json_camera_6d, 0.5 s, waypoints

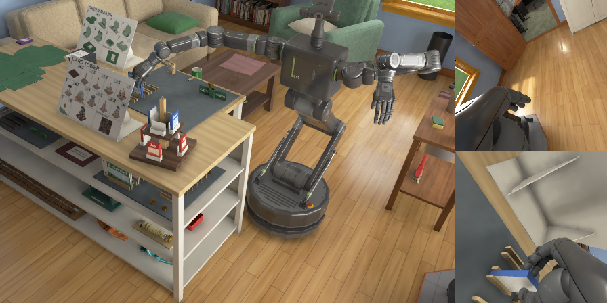R -472 -364 2235, -43 53 73, -57 46 -68, 25, tips 15 27 124, 24 67 125, 6 67 125, -10 41 66, -21 39 60. L 619 -159 1753, -7 79 60, 12 -60 79, 96, tips 15 12 123, 21 -106 124, 4 -106 125, -13 -107 122, -28 -104 102. Base. Camera 1183, 7 -79 -60
{"right": {"position": [-0.472, -0.364, 2.235], "rotation": [0.700, 0.707, -0.100, -0.566, 0.464, -0.681], "gripper": 0.025, "thumb": [0.015, 0.027, 0.124], "index": [0.024, 0.067, 0.125], "middle": [0.006, 0.067, 0.125], "ring": [-0.010, 0.041, 0.066], "little": [-0.021, 0.039, 0.060]}, "left": {"position": [0.619, -0.159, 1.753], "rotation": [-0.991, -0.126, 0.051, 0.116, -0.595, 0.795], "gripper": 0.096, "thumb": [0.015, 0.012, 0.123], "index": [0.021, -0.106, 0.124], "middle": [0.004, -0.106, 0.125], "ring": [-0.013, -0.107, 0.122], "little": [-0.028, -0.104, 0.102]}, "base": [0.000, 0.000, 0.000]}

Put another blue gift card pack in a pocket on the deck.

{"right": {"position": [-0.472, -0.365, 2.234], "rotation": [0.700, 0.707, -0.100, -0.566, 0.464, -0.681], "gripper": 0.010, "thumb": [0.015, 0.033, 0.124], "index": [0.024, 0.057, 0.125], "middle": [0.006, 0.057, 0.125], "ring": [-0.010, 0.041, 0.065], "little": [-0.021, 0.039, 0.059]}, "left": {"position": [0.619, -0.158, 1.753], "rotation": [-0.991, -0.126, 0.051, 0.116, -0.596, 0.794], "gripper": 0.096, "thumb": [0.015, 0.012, 0.123], "index": [0.021, -0.106, 0.124], "middle": [0.004, -0.106, 0.125], "ring": [-0.013, -0.107, 0.122], "little": [-0.028, -0.104, 0.102]}, "base": [0.000, 0.000, -0.001]}
